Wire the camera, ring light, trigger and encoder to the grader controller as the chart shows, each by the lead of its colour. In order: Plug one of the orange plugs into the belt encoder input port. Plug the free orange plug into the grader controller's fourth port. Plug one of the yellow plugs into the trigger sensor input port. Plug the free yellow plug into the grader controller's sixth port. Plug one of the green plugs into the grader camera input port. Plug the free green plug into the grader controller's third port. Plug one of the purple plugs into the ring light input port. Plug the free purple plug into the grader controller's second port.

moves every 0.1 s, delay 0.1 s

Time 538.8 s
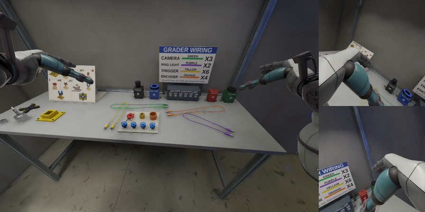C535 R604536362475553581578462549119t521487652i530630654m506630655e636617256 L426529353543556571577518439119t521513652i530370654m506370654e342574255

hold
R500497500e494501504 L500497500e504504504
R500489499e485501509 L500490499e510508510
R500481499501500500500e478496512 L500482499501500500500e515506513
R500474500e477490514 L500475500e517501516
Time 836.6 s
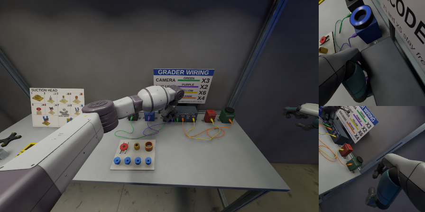C535 R682595358513590542455467583017t524532633i525584635m509555593e675551204 L527641411546589504588454512000t522457632i527431635m509444579e443569337

hold
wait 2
L501501501
L501501500
L501501499
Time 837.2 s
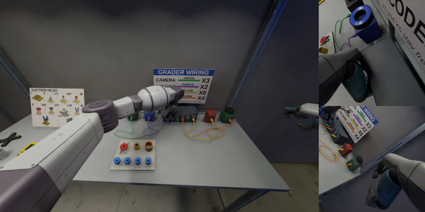C535 R682595358513590542455467583017t524532633i525584635m509555593e675551204 L527641411546589504588454512000t522457632i527431635m509444579e443569337

L500501499
L500501499
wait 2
Lt502490496i502510494
Lt501499499i500499498m500501505
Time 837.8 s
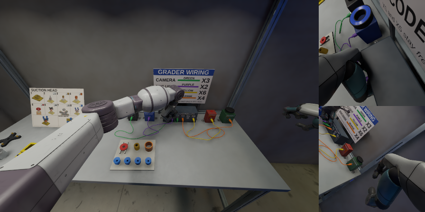C535 R682595358513590542455467583017t524532633i525584635m509555593e675551204 L527641410546589503588454512000t523458632i527431635m509444579e443570337

Lt501509501i498487500m500501510
Lt501511502i498483500m499499509
Lt501512503i498485501m499500507
Lt501509500i499494500m500501505
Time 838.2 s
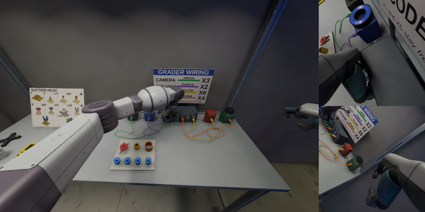C535 R682595358513590542455467583017t524532633i525584635m509555593e675551204 L527642410545589503588454512016t524467634i526416635m508444589e443570337

Lt501506499
Lt501504499
hold
Lt501501500
Lt501500500
Lt501499500
L500499500t501499501
L499497500t501499501
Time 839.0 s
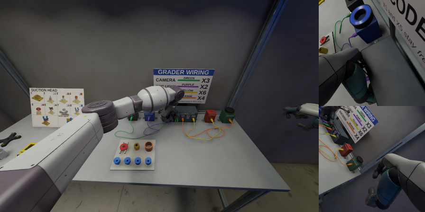C535 R682595358513590542455467583017t524532633i525584635m509555593e675551204 L527641410546589503588454512023t524473633i525413635m509446593e443570337

L498495500t501499500
L498494499t501498500
L498495499
L498496499t500499500
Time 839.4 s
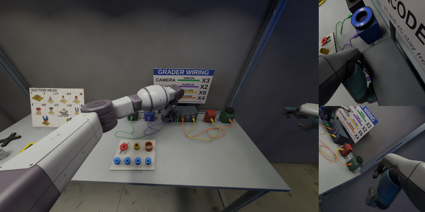C535 R682595358513590542455467583017t524532633i525584635m509555593e675551204 L526640410545589503588454512022t525471633i525413635m509446593e442569337

L498496499
L498495499
L498495499500500501500
L498495500
